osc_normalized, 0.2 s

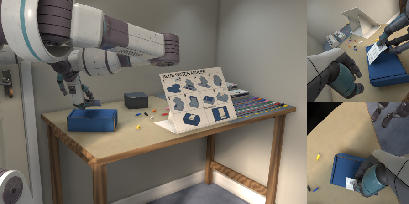R 587 -50 149, 89 -11 -44, -44 0 -90, 0, tips 22 49 152, 30 66 154, 6 69 156. L 659 100 161, 0 0 -100, -54 84 0, 18, tips 22 -39 153, 30 -77 155, 6 -78 155. Base. Camera -807 -721 557, 93 24 -26, 25 -97 1

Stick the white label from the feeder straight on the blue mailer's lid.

[-0.011, 0.009, -0.074, -0.029, -0.010, -0.069, 1.00, 0.000, 0.000, 0.000, 0.000, 0.000, 0.000, 0.000, 0.000, 0.000, 0.000, 0.000, 0.000, 0.000, 0.000, 0.000, 0.70, 0.000, 0.000, 0.000, 0.000, 0.000, 0.000, 0.000, 0.000, 0.000, 0.000, 0.000, 0.000]
